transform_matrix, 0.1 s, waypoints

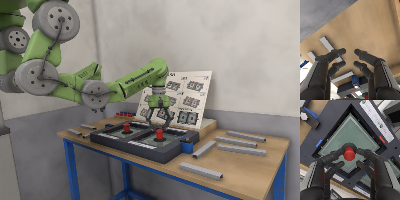R 453 -268 86, -3 4 -100, -70 71 5, 31, tips 18 -23 147, 18 24 146, -18 23 147, -18 -23 147. L 525 265 105, -1 0 -100, 85 -53 -1, 19, tips 18 18 146, 18 -18 147, -18 -19 146, -18 18 146. Base. Camera -238 -819 351, 75 64 -16, 64 -76 -7
right matrix: -0.711 -0.702 -0.026 0.453 -0.703 0.710 0.042 -0.268 -0.011 0.048 -0.999 0.086; gripper: 0.031; thumb: 0.018 -0.023 0.147; index: 0.018 0.024 0.146; middle: -0.018 0.023 0.147; ring: -0.018 -0.023 0.147
left matrix: 0.529 0.849 -0.013 0.525 0.849 -0.529 0.000 0.265 -0.007 -0.011 -1.000 0.105; gripper: 0.019; thumb: 0.018 0.018 0.146; index: 0.018 -0.018 0.147; middle: -0.018 -0.019 0.146; ring: -0.018 0.018 0.146
base: 0.000 0.000 0.000

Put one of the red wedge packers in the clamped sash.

right matrix: -0.707 -0.706 -0.027 0.451 -0.707 0.706 0.041 -0.274 -0.010 0.048 -0.999 0.098; gripper: 0.030; thumb: 0.018 -0.024 0.147; index: 0.018 0.023 0.146; ring: -0.018 -0.024 0.147
left matrix: 0.405 0.914 0.001 0.549 0.914 -0.405 0.007 0.285 0.006 -0.002 -1.000 0.097; gripper: 0.015; thumb: 0.018 0.015 0.146; index: 0.018 -0.015 0.147; middle: -0.018 -0.016 0.146; ring: -0.018 0.015 0.146
